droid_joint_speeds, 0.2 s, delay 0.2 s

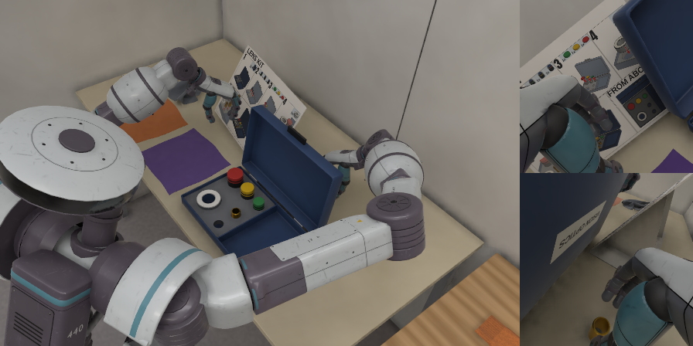R joints -56 139 61 69 146 -57 -61, 818 -226 74, -24 8 -97, 34 94 0, 54, tips 21 21 153, 30 95 155, 6 95 155. L joints 84 38 -38 89 64 -78 -7, 850 204 162, 0 1 -100, -76 64 0, 48, tips 22 -24 153, 30 -92 155, 5 -93 155. Torso joints 417. Base. Camera -255 -567 1263, 61 34 -72, 50 -86 2

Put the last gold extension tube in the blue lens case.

[-0.03, 0.00, 0.00, 0.00, 0.00, 0.03, -0.01, 0.62, 0.001, 0.007, 0.000, 0.000, -0.006, 0.000, 0.004, -0.015, 0.000, 0.00, 0.00, 0.00, 0.00, 0.00, 0.00, 0.00, 0.60, 0.000, 0.000, 0.000, 0.000, 0.000, 0.000, 0.000, 0.000, 0.000, 0.000, 0.000, 0.000, 0.00]
